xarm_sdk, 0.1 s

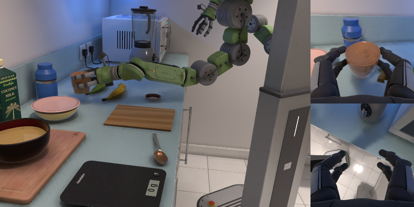R 568 -1 245, 7 45 -89, 99 -15 0, 80, tips 18 -48 147, 18 48 147, -18 48 147, -18 -48 146. L 301 795 100, 68 68 -26, 71 -71 1, 76, tips 18 47 147, 18 -45 146, -18 -44 147, -18 45 146. Base. Camera -883 1113 437, 82 -47 -34, -48 -87 4
right.set_servo_cartesian([567.8, -1.2, 244.6, -179.7, -26.8, 81.1])
right.set_gripper_position(542)
right.move_thumb(18.2, -48.2, 146.8)
right.move_index(18.4, 48.2, 146.6)
right.move_middle(-18.4, 47.5, 146.9)
right.move_ring(-18.4, -47.6, 146.4)
left.set_servo_cartesian([301.2, 794.6, 100.3, 177.6, -74.7, 47.4])
left.set_gripper_position(510)
left.move_thumb(18.1, 46.7, 146.6)
left.move_index(18.4, -44.9, 146.5)
left.move_middle(-18.4, -43.9, 146.5)
left.move_ring(-18.4, 45.1, 146.4)
base.move(0.0, 0.0, 0.0)

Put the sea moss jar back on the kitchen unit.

right.set_servo_cartesian([567.5, -2.0, 244.6, -179.8, -26.8, 81.1])
right.set_gripper_position(543)
right.move_thumb(18.2, -48.2, 146.2)
right.move_index(18.4, 48.5, 146.3)
right.move_middle(-18.4, 47.9, 146.9)
right.move_ring(-18.4, -47.9, 146.4)
left.set_servo_cartesian([298.2, 807.0, 80.0, 179.1, -75.0, 50.4])
left.set_gripper_position(411)
left.move_thumb(18.2, 19.7, 142.6)
left.move_index(18.4, -3.0, 135.6)
left.move_middle(-18.4, -3.1, 135.7)
left.move_ring(-18.4, 3.1, 135.6)
base.move(0.1, 0.0, 0.0)
